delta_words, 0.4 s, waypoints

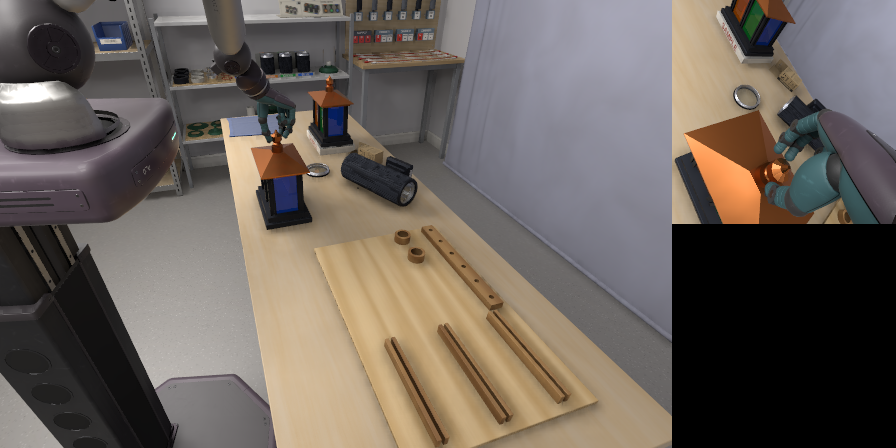R -154 353 928, 0 100 -1, 63 0 77, 33, tips 15 22 125, 24 71 125, 6 70 125, -10 40 66, -21 39 59. Base. Camera 578, 0 56 83, 100 -1 0

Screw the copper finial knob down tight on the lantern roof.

R left 1 near 2 ccw 56 tipleft 1 close 1t500500500i500500500m500500500l500500500 B500500500
